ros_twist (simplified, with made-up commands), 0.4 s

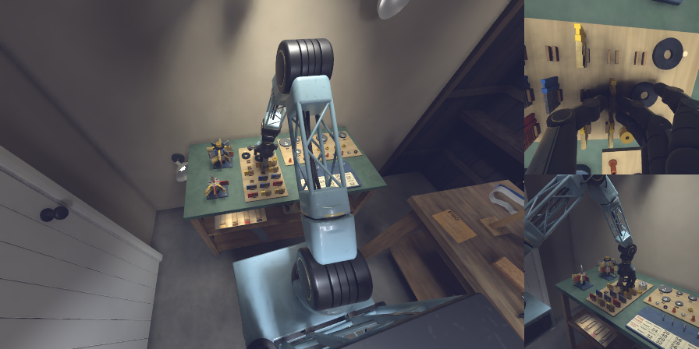R 748 -18 51, 10 11 -99, 99 -10 9, 16, tips 0 -19 176, 30 79 178, 0 21 178, -30 19 178. Camera 13 184 904, 60 -16 -79, -26 -96 0

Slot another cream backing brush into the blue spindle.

twist: {linear: {x: 0.000, y: 0.000, z: 0.000}, angular: {x: 0.00, y: 0.00, z: 0.00}}
gripper: {position: 0.000}
thumb: {thumb_x: 0.000, thumb_y: 0.015, thumb_z: 0.000}
index: {index_x: 0.000, index_y: 0.000, index_z: 0.000}
middle: {middle_x: 0.000, middle_y: -0.033, middle_z: -0.002}
ring: {ring_x: 0.000, ring_y: 0.000, ring_z: 0.000}
